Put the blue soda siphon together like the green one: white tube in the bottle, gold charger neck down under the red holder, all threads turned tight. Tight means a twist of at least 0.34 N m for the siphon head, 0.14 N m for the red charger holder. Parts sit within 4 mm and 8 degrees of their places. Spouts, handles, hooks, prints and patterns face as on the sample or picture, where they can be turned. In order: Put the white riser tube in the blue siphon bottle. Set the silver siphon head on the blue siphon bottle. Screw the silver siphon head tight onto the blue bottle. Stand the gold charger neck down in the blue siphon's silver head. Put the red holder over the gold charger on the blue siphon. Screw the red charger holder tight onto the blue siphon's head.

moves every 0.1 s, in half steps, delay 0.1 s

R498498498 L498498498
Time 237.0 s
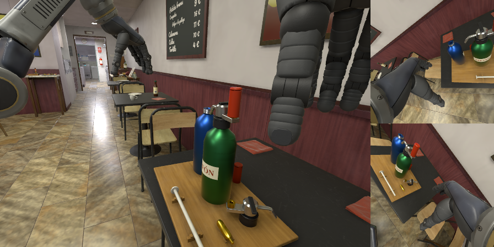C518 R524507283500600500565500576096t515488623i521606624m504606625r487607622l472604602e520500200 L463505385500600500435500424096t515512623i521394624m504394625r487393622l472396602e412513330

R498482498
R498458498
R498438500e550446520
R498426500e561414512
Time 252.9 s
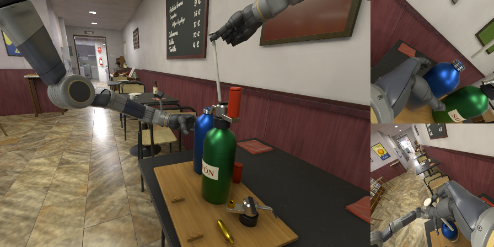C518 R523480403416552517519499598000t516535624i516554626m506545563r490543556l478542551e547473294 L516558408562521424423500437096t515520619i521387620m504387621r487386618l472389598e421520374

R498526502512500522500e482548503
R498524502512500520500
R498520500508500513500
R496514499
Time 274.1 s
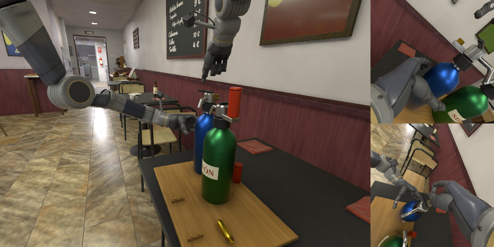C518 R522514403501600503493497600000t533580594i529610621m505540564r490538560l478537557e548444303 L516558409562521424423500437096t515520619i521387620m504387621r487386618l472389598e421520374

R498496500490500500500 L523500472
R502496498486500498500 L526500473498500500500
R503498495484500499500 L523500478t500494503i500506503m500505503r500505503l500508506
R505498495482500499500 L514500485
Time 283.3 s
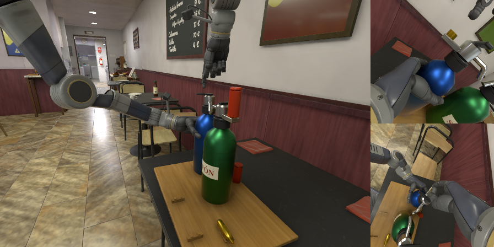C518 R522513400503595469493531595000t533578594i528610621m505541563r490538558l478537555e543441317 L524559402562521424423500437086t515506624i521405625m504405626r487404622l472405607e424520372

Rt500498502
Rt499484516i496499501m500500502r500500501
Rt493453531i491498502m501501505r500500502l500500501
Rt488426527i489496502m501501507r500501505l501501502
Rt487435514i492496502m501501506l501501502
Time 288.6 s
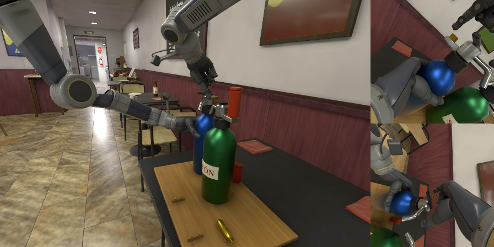C518 R521522404550586493512500599061t515495624i515599626m506544574r490540566l478540558e541457322 L524559402562521424423500437086t514507623i521405625m504406626r487405622l472406607e424520372

hold
Rl501499501
hold
R498498498
R495490493498504502500t500508500i500491499
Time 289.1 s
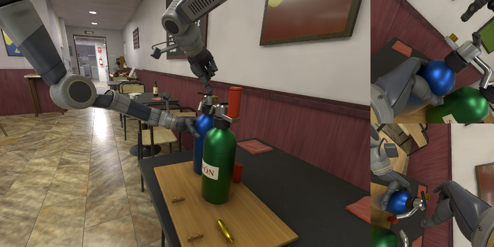C518 R521519404550586494511500599060t515496624i515598625m506544574r490540566l479539560e542454321 L524559402562521424423500437086t514507623i521405625m504406626r487405622l472406607e424520372

R488478480496512503500t500511495i500487492
R478472457497522505500t500512491i500487488
R466474431497528505500t501513483i501489484e500488500
R460486412495530505500t501511487i501490490e502492498
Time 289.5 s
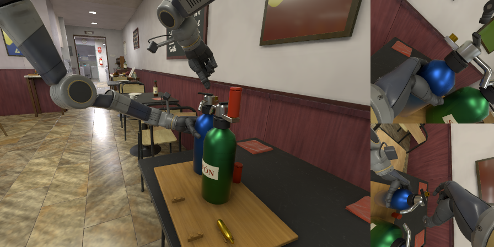C518 R519515399547587488520502598042t515507620i515583618m506544574r490540566l479539560e542453322 L524559402562521424423500437086t514507623i521405625m504406626r487405622l472406607e424520372

R461504405495528505500t500511491i501490495e503506495
R465520405497526505500t499502499i500499500r500500499e507518491
R469534404497526505500t501512496i502490496m500500498r500500497l500501498e505532491
R474544407499524504500t500503499i500498499m500499500r500500499l500501500e504536489
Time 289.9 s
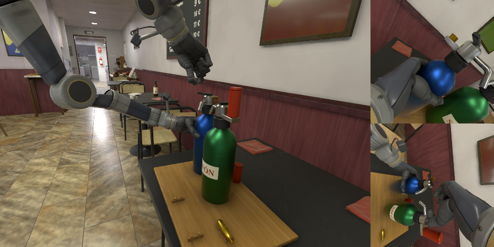C518 R510515378540589477539506592024t516520607i516572608m506544574r490540566l479539560e542454320 L523559402562521424423500437086t514507623i521405625m504406626r487405622l472406607e424520372

R480552410499524504500t501502499i500499500r500500501l500500501e504542485 Lt499453499m501524497
R487560413497524505500t500501500i500497500m500499500r500500501l500499500e504548479
R492566418497522505500t500499501i500501501m500500501r500500501l500499500e505550473
R501572425499524504500e504548467
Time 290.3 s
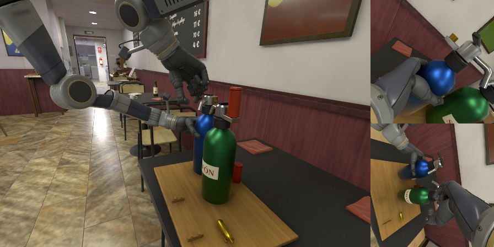C518 R506526358532590470555508583017t517524606i517569607m506543574r490540566l479539560e543463317 L524559402562521424423500437086t514507623i521405625m504406626r487405622l472406607e424520372

R508578430499524504500e505546459
R516582438499524504500t500499500e506542452
R525584447501526504500e506536450
R533588456501526504500e504530451
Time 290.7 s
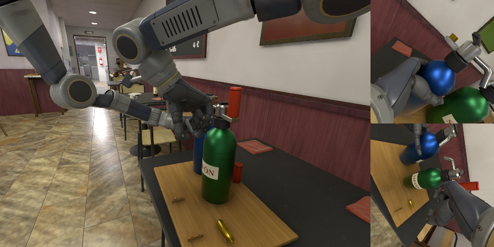C518 R508544343523591464569511571019t517523607i517570608m506543575r490540566l478539559e544473308 L524559402562521424423500437086t515507623i521405625m504406626r487405622l472406607e424520372

R539588465501526504500e500528453
R544588474501528504500e497528460
R548590484501528504500e494530467
R550586493501526504500e489532473
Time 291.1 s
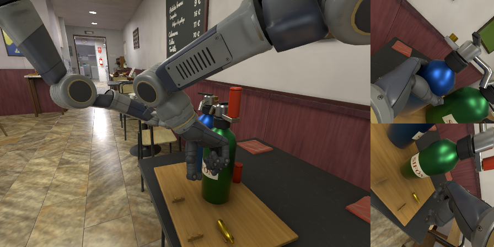C518 R516564334512591461582513555019t516523607i517570608m506543575r490540566l478539559e545480297 L524559402562521424423500437086t515507623i521405625m504406626r487405622l472406607e424520372

R545580500501526504500e487534484
R533570500501522504500e485532495
R516554501502514502500
R506532501502508500500
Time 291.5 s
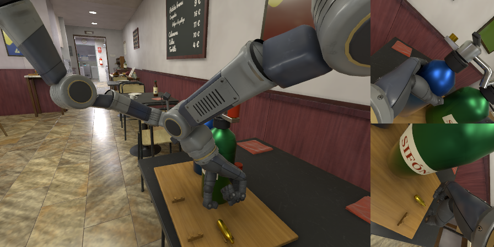C518 R526582334501591459591516538019t516523607i517570608m506543575r490540566l478539559e542487293 L524559402562521424423500437086t515507623i521405625m504406626r487405622l472406607e424520372

R500512500
hold
R498498500500500500500
hold
R498498500
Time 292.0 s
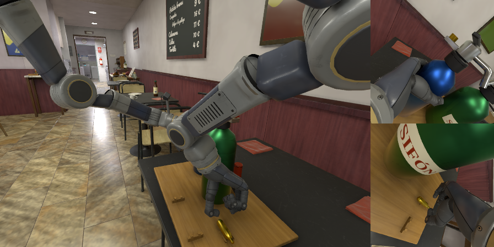C518 R527587334499592460592516535019t516523607i517570608m506543575r490540566l478539559e540490293 L524559402562521424423500437086t515507623i521405625m504406626r487405622l472406607e424520372

hold
hold
R498500500
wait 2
R498498500
hold
R498502500
R498518500
R498534498500502500500
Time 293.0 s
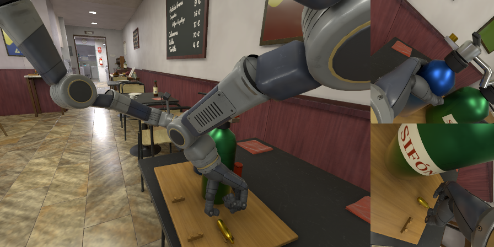C518 R527587334499592460592516535019t516523607i517570608m506543575r490540566l478539559e540490294 L524559402562521424423500437086t515507623i521405625m504406626r487405622l472406607e424520372

R500538498
R498536500t501504500i500496500
R498528500t501505500i501495500e490512512
R498518498i501495500
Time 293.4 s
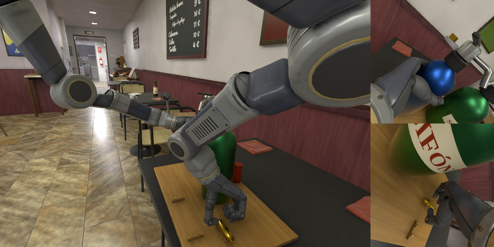C518 R527595334499592460593516534018t517524607i517569608m506543575r490540566l478539559e537495295 L524559402562521424423500437086t515507623i521405625m504406626r487405622l472406607e424520372

R500508498i500495500
Rt500502500i500495500
Rt500502500i500495500
Rt500503500i501495500
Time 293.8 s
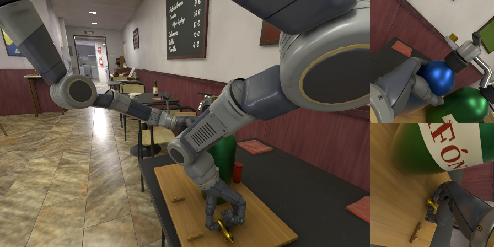C518 R527598334499592460593516534010t517529607i518563608m506543575r490540566l478539559e536496296 L524559402562521424423500437086t515507623i521405625m504406626r487405622l472406607e424520372

Rt500503500i501495500
Rt500504500i501495500
Rt500501499i500498499m500500499
Rt501503497i501496497m500500497r500500498l501501498
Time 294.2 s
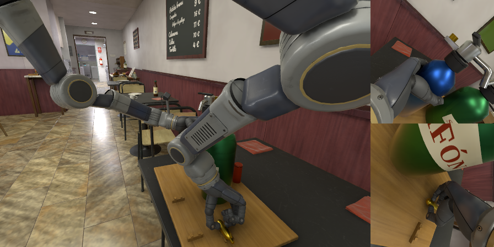C518 R527598334499592460593516534005t517531607i519559609m506543575r490540566l478539559e536496296 L524559402562521424423500437086t515507623i521405625m504406626r487405622l472406607e424520372

Rt501506496i501494495r500500497
Ri501494496m500500497r500500497l501501497
R498496500t500505497m500500497r500500497 Lt500453499r501509500l500506502
R498472498502498500500m500500497r500500497l500500498
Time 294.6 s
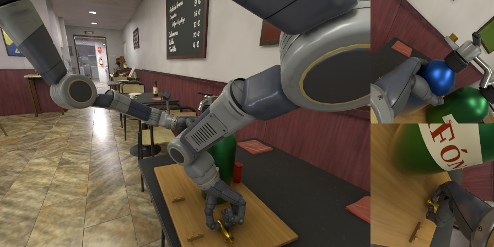C518 R527598334499592460593516534005t518532607i518560608m506543572r490540564l479540557e536496296 L524559402562521424423500437086t515507623i521405625m504406626r487405622l472406607e424520372

R494444499506498501500t500504497m500500497r500500497l500500498
R482422503517496503500e531456468 Lr501510501l501508503
R469410507526494508500m500500497r500500497l500501498e533450458
R459406509528492509500e525454457 Lm500524497l501505502
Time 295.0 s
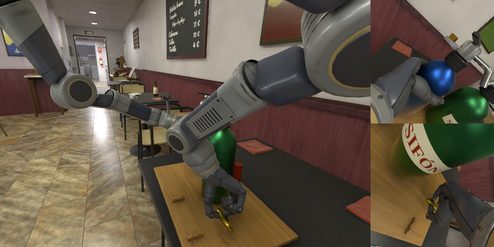C518 R525587335498594466592515537005t518532607i518560608m506543568r490540560l479540554e541490291 L524559402562521424423500437086t515507623i521405625m504406626r488405622l472406608e424520372

R452408516528492509500m500500497r500501497l500501498e518462464 Lr500508500l501506502
R449412523526490510500e514468473
R450416529526490510500e508474478
R451416535526490512500m500501498r499501499l500501499e507476483
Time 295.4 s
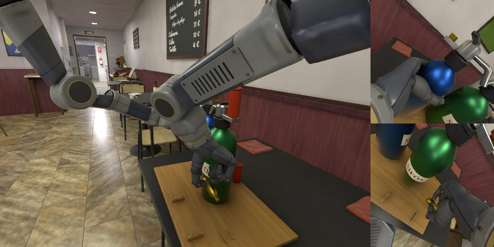C518 R515567339493599486588513546005t518532607i518560608m506543565r490541557l478541552e545481283 L524559402562521424422500437086t516507623i521405625m504406626r487406623l472407608e424520372

R454418538527490514500e507476484 Lt497453499r501509500l501505502
R459418544525490514500
R466420549525490514500t499504497i501493496m500501500r500502499
R473422555525488514500e506480489
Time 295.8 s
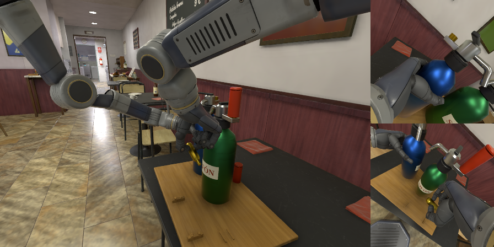C518 R505549349484599505583511555006t518532607i518560608m506544563r490542556l478542551e547476280 L524559402562521424423500437086t516507623i521405625m504406626r487406622l472407608e424520372

R480424560527488516500e507472491
R489426565525488516500
R498430569525486518500 Lt496453499l501506502
R509436574525486518500
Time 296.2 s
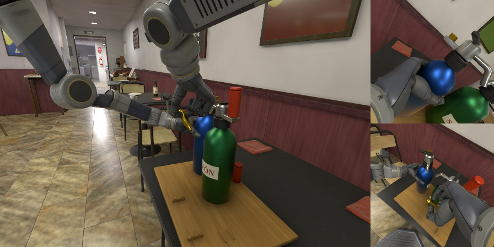C518 R500531362471593522576509564006t518532607i518560608m506545563r490543556l478542551e548471278 L524559402562521424423500437086t516507623i521405625m504406626r487406622l472407608e424520372

R517440576523488518500e507470495
R528444578524486520500e506464501
R534450581524486520500e507462507
R542460580524486520500e506458521
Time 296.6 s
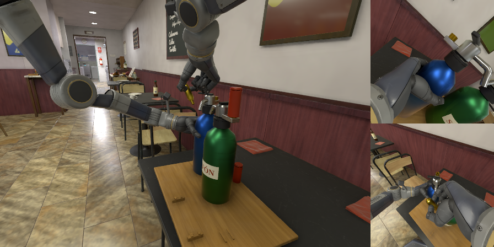C518 R503518380455583534568507573006t518532607i518560608m506545563r490543556l478542551e549464277 L524559402562521424423500437086t516507623i521405625m504406626r487406622l472407608e424520372

R546468575522486521500 Lt495453499
R541478558517490517500e503432540
R529490536510494512500e500440536
R523496526508496509500e499470529
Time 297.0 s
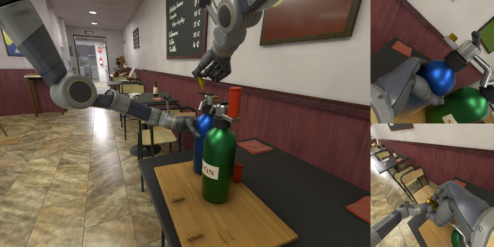C518 R512510396440569540559505581006t518532607i518560608m506545563r490543556l478542551e551451283 L524559402562521424423500437086t516507623i521405625m504406626r487406622l472407608e424520372

R523494526509498507500e500524512
R521496527507496507500e501572496
R524498530508494511500e495612493
R536502542515490518500e477652508
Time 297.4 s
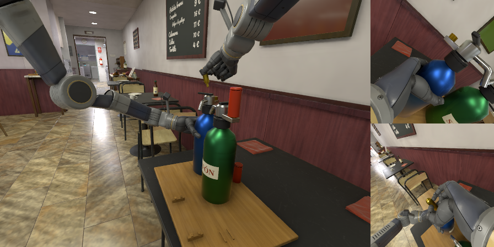C518 R517508403434563542556503583006t518532607i518560608m506545563r490543556l478542551e551455286 L524559402562521424423500437086t515507623i521405625m504406626r487406622l472407608e424520372

R543512547518486521500e458660528
R535526539518486521500
R523534526516488520500
R510534512511492514500 Lt494453499r501510501
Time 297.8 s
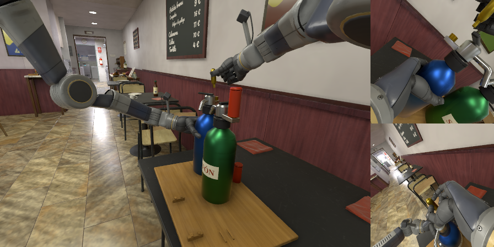C518 R525510412422546542548501588006t518532607i518560608m506545563r490543556l478542551e543486290 L524559402562521424423500437086t515507623i521405625m504406626r487406622l472407608e424520372

R503526504508494509500
R500512500
Li500517501r501509500
hold
